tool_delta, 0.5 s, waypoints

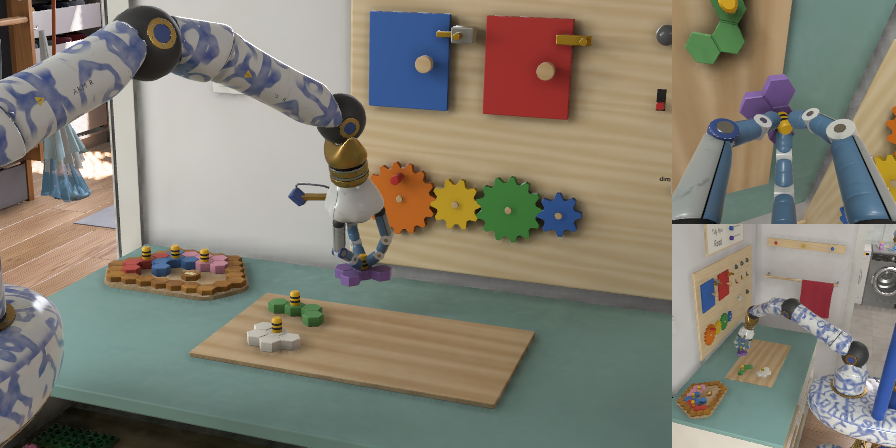R 44 539 1600, 14 95 29, 67 -30 67, 10, tips 0 -13 145, 12 6 146, -11 6 146. Base. Camera 641, 0 29 96, 100 0 0

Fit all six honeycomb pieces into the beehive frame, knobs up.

R634474490503497506506t500521488i472484480m525485481 B500500500
